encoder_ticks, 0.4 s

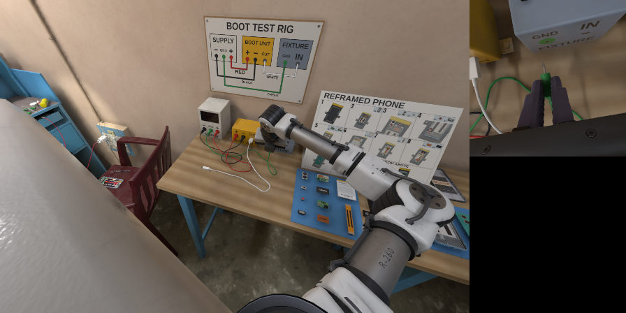R joints 22 91 -87 102 68 -81 62, 781 278 57, 43 14 -89, 33 -95 1, 11. Torso joints 607. Base. Camera 237 50 544, 59 44 -68, 60 -80 0
2295,3084,1063,3205,2818,1128,2755,11,607,0,0,2048

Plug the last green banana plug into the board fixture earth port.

2287,3078,1060,3188,2809,1132,2760,0,607,0,0,2048
